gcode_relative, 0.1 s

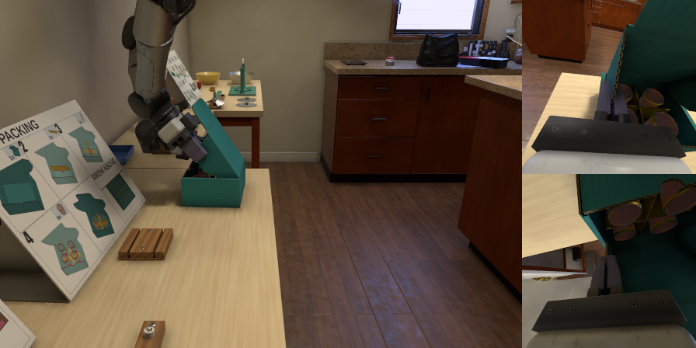R -122 -210 939, 51 -41 -76, 64 77 1, 2. L -24 -92 912, 77 -62 -16, -63 -78 0, 2. Base. Camera -575 -1112 1256, 54 77 -35, 82 -58 1

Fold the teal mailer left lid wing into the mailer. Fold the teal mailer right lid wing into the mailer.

T1 G91 G1 X-0.8 Y-0.1 Z-0.5 A0.0 B-0.4 C0.0 S20.2
T2 G91 G1 X0.5 Y-0.2 Z-0.5 A0.0 B0.0 C0.0 S0.2
